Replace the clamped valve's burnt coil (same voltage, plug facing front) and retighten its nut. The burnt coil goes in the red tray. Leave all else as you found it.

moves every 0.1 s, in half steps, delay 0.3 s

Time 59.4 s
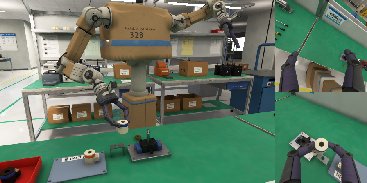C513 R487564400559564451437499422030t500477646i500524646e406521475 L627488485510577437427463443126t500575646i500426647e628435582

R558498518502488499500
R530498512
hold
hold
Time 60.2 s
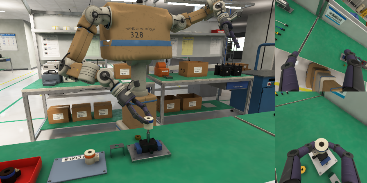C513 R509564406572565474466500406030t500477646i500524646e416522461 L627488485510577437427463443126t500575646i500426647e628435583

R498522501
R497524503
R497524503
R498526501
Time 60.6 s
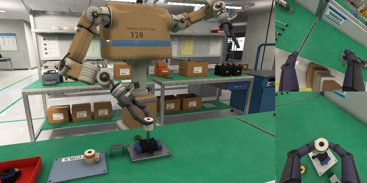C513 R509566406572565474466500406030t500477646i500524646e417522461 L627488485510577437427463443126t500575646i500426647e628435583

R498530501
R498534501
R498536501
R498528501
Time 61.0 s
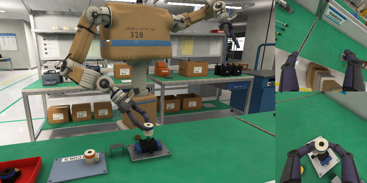C513 R509573406572565474466500406030t500477646i500524646e418523462 L627488485510577437427463443126t500575646i500426647e628435583

R497520503t500513496i500481494
R498508501t500504499i500493499
Rt500499500i500501500
Rt500497500i500503500
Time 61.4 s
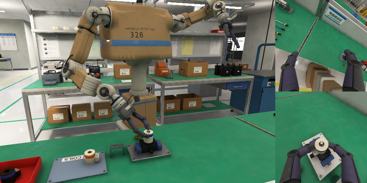C513 R509580406572564474466500406030t500477646i500524646e420524464 L627488485510577437427463443126t500575646i500426647e628435583

Rt500495500i500505500
Rt500488500i500511500
Rt500490500i500508500
hold
Rt500498500
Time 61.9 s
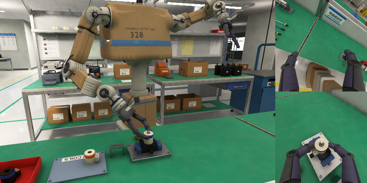C513 R509581406572564474466500406037t500474646i500527647e420525464 L627488485510577437427463443126t500575646i500426647e628435583

R494484502t500498500i500502500
R488458504i500502500
R481446505500504500500
R475450504500508500500
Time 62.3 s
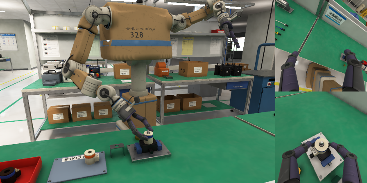C513 R510581406572565474466500406054t500464646i500535647e420525464 L627488485510577437427463443126t500575646i500426647e628435583

R464464503500520500500t500490500i500510500
R446482500500536500500
R430494500499550498500t500492500
R422498499499558498500e482506599
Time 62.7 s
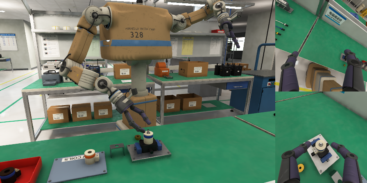C513 R506571407571565472463500407057t500463646i500536647e415523465 L627488485510577437427463443126t500575646i500426647e628435583

R422502499499560498500e499506598
R436508497500552500500
R452524498498550501500
R463548499498552501500
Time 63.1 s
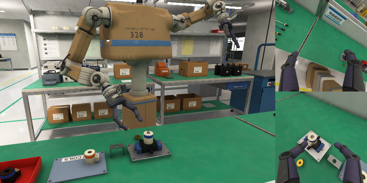C513 R492569406558564450434500425075t500454646i500546647e410524482 L627488485510577437427463443126t500575646i500426647e628435583

R471558503498550501500
R477550503498540501500
R486532501498526501500
R493514501
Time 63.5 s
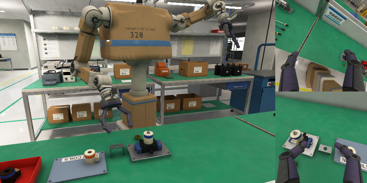C513 R481575405535564432411501455076t500453646i500546647e419527498 L627488485510577437427463443126t500575646i500426647e628434582

R498502501501504502500
R498498501500502500500
hold
hold
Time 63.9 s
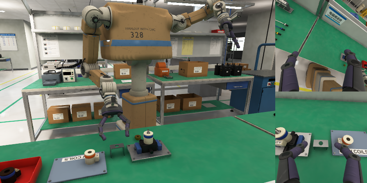C513 R477582406520564426404500473076t500453646i500546647e429528503 L627488485510577437427463443126t500575646i500426647e627434582

R501512494500498500500t500503500i500496500
R501528489t500509499i500487499
R500534487500498500500t500505500i500493500
R502532486500498500500t500515498i500479497
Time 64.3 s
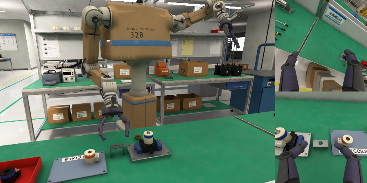C513 R477582406520564426403500474076t500453646i500546647e429528503 L627488485510577437427463443126t500575646i500426647e627434582

R501528489t500505500i500495500
R499522493t500504500i500496500
R499512496t500507500i500489499
R499504498t500521495i500470491
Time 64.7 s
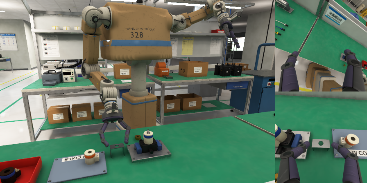C513 R478589403521564426404500473057t500461646i500535646e431529499 L627488485510577437427463443126t500575646i500426647e627434582

Rt500533489i500454479
Rt500533488
Rt500530490i500458482
Rt500526492i500463486
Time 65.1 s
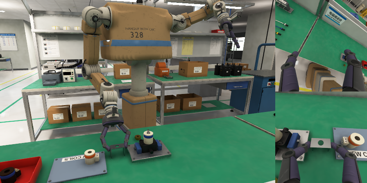C513 R478592401521564426404500473048t500466645i500531646e432530497 L627488485510577437427463443126t500575646i500426647e628434582

R497494500t500523494i500467489
R497478500t500521495i500469490
R497456500t500520495i500470490
R498434501t500519495i500471491e486496511
R498420501i500472491e489498509
R503416500500502500500t500519496i500473492e502500509
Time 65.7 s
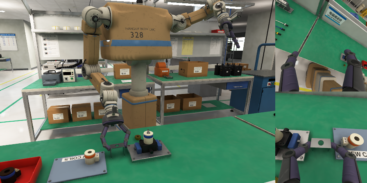C513 R478591401521564426404500473048t500466645i500531646e432530498 L627488485510577437427463443126t500575646i500426647e627434582

R513422503e521502506
R531436506e542504505
R549454510499502498500e561504502
R568474512e577502500
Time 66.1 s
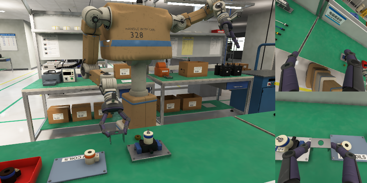C513 R479575402520565426404500473049t500466645i500531646e430529500 L627488485510577437427463443126t500575646i500426647e627435582

R582490516e582500496
R589498518e566500477
R585500516t500518496i500474493e547502460
R563500511e531502459
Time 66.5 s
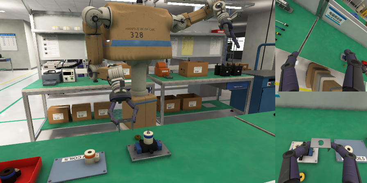C513 R489565403520564426403500474049t500466646i500531646e441530501 L627488485510577437427463443126t500575646i500426647e627434582

R542498510500500500500e521500468
R521496506i500474492e512500483
hold
hold
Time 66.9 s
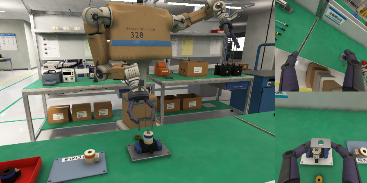C513 R507565406520564426403500474049t500466646i500532646e452530495 L627488485510577437427463443126t500575646i500426647e627434582

hold
Rt500517496i500475493
hold
R496500501
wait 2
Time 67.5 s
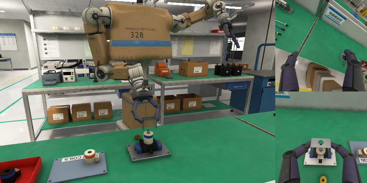C513 R510565407520564426403500474049t500466646i500532646e453530493 L627488485510577437427463443126t500575646i500426647e627434582

hold
R494514502
R493530503
R494542502
R497546503
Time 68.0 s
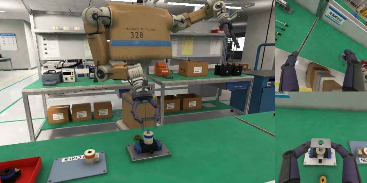C513 R510565407520564426403500474049t500466646i500532646e453530493 L627488485510577437427463443126t500575646i500426647e627434582

R497540503
R497528503
R497520500
R497518500t500513497i500481495
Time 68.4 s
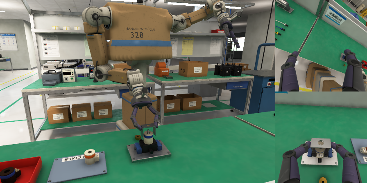C513 R509574407519564426403500475049t500466646i500532646e451531493 L627488485510577437427463443126t500575646i500426647e627434582

R497510500t500504499i500493499
Rt500499500i500501500
Rt500497500i500503500
Rt500495500i500505500
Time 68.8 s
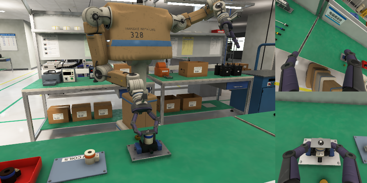C513 R509580407520564426403500474049t500466646i500532646e451531493 L627488485510577437427463443126t500575646i500426647e627434582

Rt500489500i500512500
Rt500492500i500510500
Rt500496500i500507500
R498494504
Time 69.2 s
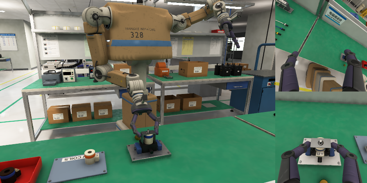C513 R509581407520564426403500474057t500461646i500535646e451531493 L627488485510577437427463443126t500575646i500426647e627434582

R494474515
R490454526500498500500e490500516
R487450531501488502500e466500515
R485458530501472502500t500506500i500494500
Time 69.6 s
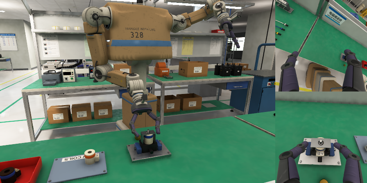C513 R509580408520564426403500474072t500455646i500544647e451531493 L627488485510577437427463443126t500575646i500426647e627434582

R484476525503454503500t500512500i500488500
R484490521501440504500t500512500i500488500
R484496518501434504500t500505499i500492499
R484498521504432505500t500518496i500473493
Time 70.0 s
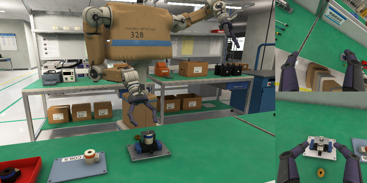C513 R507570415530565430408499460067t500458646i500542647e443531496 L627488485510577437427463443126t500575646i500426647e627434582

R483500524505432506500t500507499i500490498e404460400
R485500523505434506500t500518496i500476493e431456392
R484500521507432505500t500492502i500512503
R484500521507430505500
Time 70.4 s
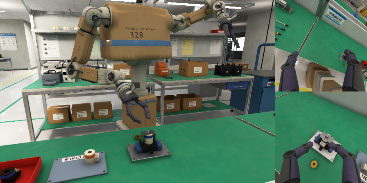C513 R505570419556568452438496422031t500474644i500522644e417527485 L627488485510577437427463443126t500575646i500426647e628434582

R482500519508432507500t500488503
R484500518506432508500
R488504517501434514500i500503501
R491508515496436521500
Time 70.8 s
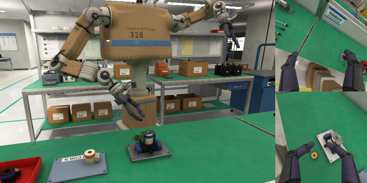C513 R503570425568572485483496402038t500471645i500526646e406518464 L627488485510577437427463443126t500575646i500426647e628435583

R497514513491442528500
R500520510484446534500e575474424
R501526507477450539500e579464426
R499528506473454543500e588462434
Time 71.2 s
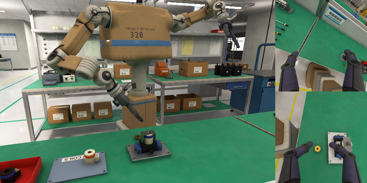C513 R500572429559580514530496405046t500469646i500531647e411512447 L627488485510577437427463443126t500575646i500426647e628435583

R501530507470456542500e600464445
R501530507470458542500e607464457
R501526507473464537500e604468473
R499522506480470529500e590476487
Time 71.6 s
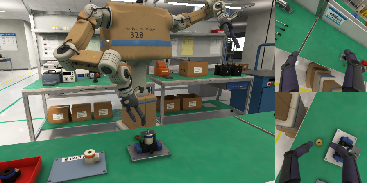C513 R500579431527595515563494423046t500469646i500531647e427506432 L627488485510577437427463443126t500575646i500426647e627435583

R495512504488482517500e555486494
hold
hold
hold
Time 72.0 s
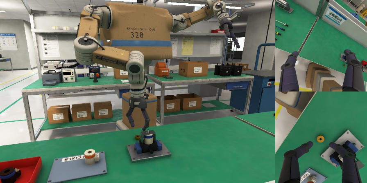C513 R500585431501600501581500442046t500469646i500531647e448499426 L627488485510577437427463443126t500575646i500426647e627435583

hold
R500498503
R500498503
R500498503
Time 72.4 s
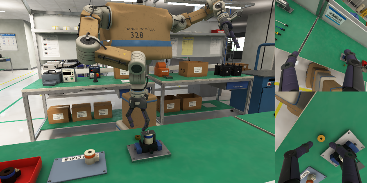C513 R500585431500600500582500443046t500469646i500531647e450499425 L627488485510577437427463443126t500575646i500426647e627435583

hold
hold
R498516501e506498501
R497532500t500501500i500498500e510500502
R497538500i500499500e509506505
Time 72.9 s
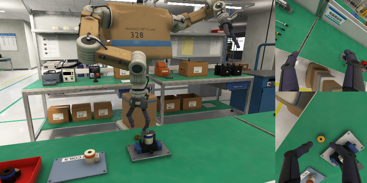C513 R500585431500600501582500442046t500469646i500531647e451499425 L627488485510577437427463443126t500575646i500426647e627435583

R497536500499500498500t500506500i500494500
R497532500t500504499i500494499
R496526501t500517495i500475492
R498512501t500505500i500495500
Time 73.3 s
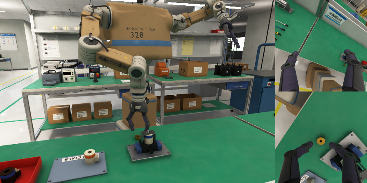C513 R500591431500600501582501442044t500469646i500530647e452499426 L627488485510577437427463443126t500575646i500426647e627435583

R498502501i500498501
Rt500510497i500484495
Rt500525488i500462479
Rt500533481i500454468
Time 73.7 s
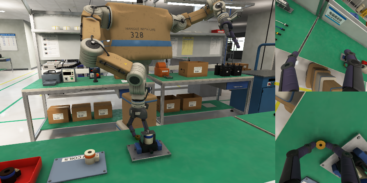C513 R500597431500600500582500442025t500478644i500519645e453502428 L627488485510577437427463443126t500575646i500426647e627435583

Rt500529484i500458473
Rt500529486i500458475
Rt500528487i500459476
hold
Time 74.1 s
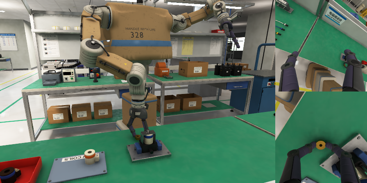C513 R500597431500600500582500442022t500480644i500518645e452502428 L627488485510577437427463443126t500575646i500426647e627435583

R497496500t500527487i500460476
Rt500526488i500461478
hold
Rt500525488
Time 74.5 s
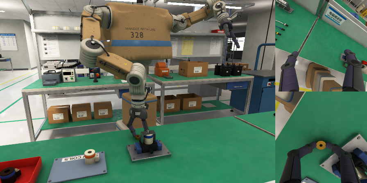C513 R500597431500600500582500442022t500480644i500519645e452502428 L627488485510577437427463443126t500575646i500426647e627435583

hold
R496486501500492500500t500525489i500462479
R496464501500480500500
R497450500500456500500
R497444500500426500500
R498444501500406500500t500525489i500463480
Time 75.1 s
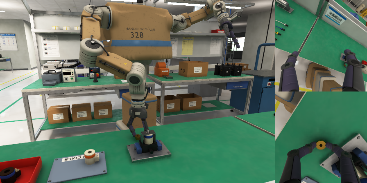C513 R500596431500600500583500444022t500480644i500519645e452501427 L627488485510577437427463443126t500575646i500426647e627435583

R498446501500400500500i500464480e516442472
R498446501500398500500t500524489e517434471
R497444500501400502500i500464481e514444479
R497448497501400502500e507460487
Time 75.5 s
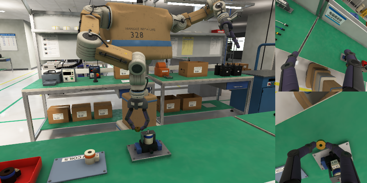C513 R500585431501600500600499491022t500480645i500518645e452494423 L627488485510577437427463443126t500575646i500426647e627435583

R501456492500398500500
R506468482500398500500
R510480471500400500500
R513490462500400500500
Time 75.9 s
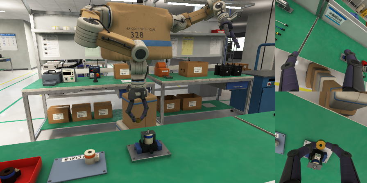C513 R500574431500600500578500562022t500480645i500518645e453482418 L627488485510577437427463443126t500575646i500426647e628435583

R518494455500398500500
R518498452498400501500
R518500452500396500500
R518500452500396500500e535474505
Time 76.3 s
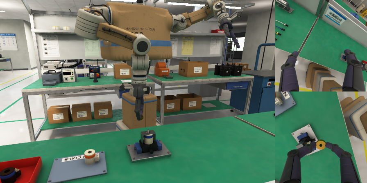C513 R502569425500600500513499599022t500480645i500518645e455476416 L627488485510577437427463443126t500575646i500426647e628435583

R518498452499400498500e536474507
R516498456499408498500e535482508
R511498466499424498500e529486507
R507498477499448498500
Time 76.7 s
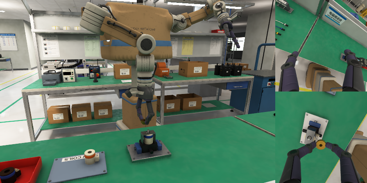C513 R507570414499600501441499581022t500480645i500518645e462471417 L627488485510577437427463443126t500575646i500426647e627435583

R502496490499476498500
hold
R494498502500500500500
R496498501500500500500
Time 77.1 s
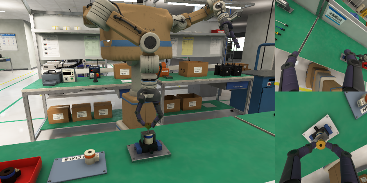C513 R510570406500600500407500537022t500480645i500518645e468467418 L627488485510577437427463443126t500575646i500426647e627435583

hold
R497502503
R494510502
R493514501
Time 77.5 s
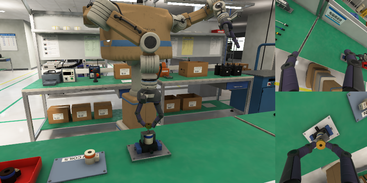C513 R510570406500600500406500534022t500480645i500518645e468467418 L627488485510577437427463443126t500575646i500426647e627435583

R496514501
R498510501500508500500
R498504501500524500500
R498498501499552498500
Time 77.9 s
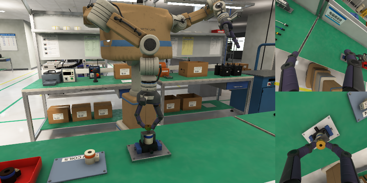C513 R510572406500600500406500535022t500480645i500518645e468469418 L627488485510577437427463443126t500575646i500426647e627435583

R498498501499584498500
R498498501500602500500
R497498500500612500500t500523490i500465481
R497498500500610500500
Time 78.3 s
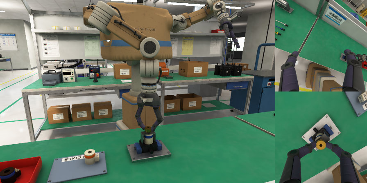C513 R510574406500600500415500553022t500480645i500519645e468471419 L627488485510577437427463443126t500575646i500426647e627435583

R497498500500612500500
R497498500499608498500
R497498500499610498500
R497498500500612500500
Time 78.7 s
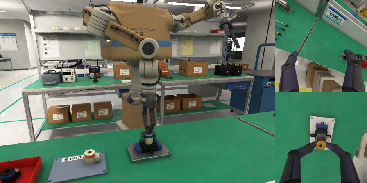C513 R510574406500600500479500598022t500480645i500519645e466476419 L627488485510577437427463443126t500575646i500426647e627435583

R497498500500612500500
R496498498500610500500
R496498498500612500500e504508505
R496498498498610501500
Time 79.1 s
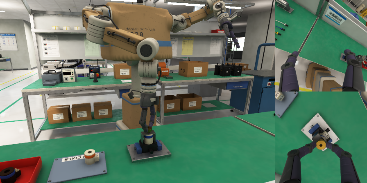C513 R510574406500600500558500582022t500480645i500519645e464481420 L627488485510577437427463443126t500575646i500426647e627435583

R496498498498610501500e507498502
R494498499500610500500e504494499
R494498499500612500500
R494498499500610500500e506500501
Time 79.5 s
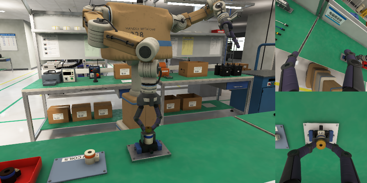C513 R510574406500600500599500512022t500480645i500519645e464484421 L627488485510577437427463443126t500575646i500426647e627434583

R494498499500610500500
R494498499500608500500
R496498501500610500500
R496498501498582501500t500512496i500481493
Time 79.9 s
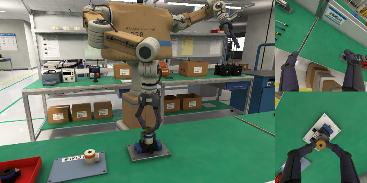C513 R510574406500600500576500435022t500480645i500519645e464484421 L627488485510577437427463443126t500575646i500426647e627434583

R496496501498538501500t500501500i500499500
R497494503500482500500t500498500i500502500e505488496
R497496503500430500500t500496500i500504500
R497496503500400500500e507470492
